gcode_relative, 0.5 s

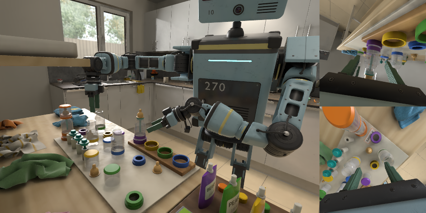R 384 -550 158, 0 0 -100, -82 -57 0, 66. L 313 -257 104, 29 -81 -51, 95 33 1, 72. Base. Camera 907 128 380, -83 -49 -25, -51 86 3

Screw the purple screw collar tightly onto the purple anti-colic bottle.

T1 G91 G1 X15.4 Y-68.2 Z-77.0 A-0.1 B0.3 C12.3 S69.1
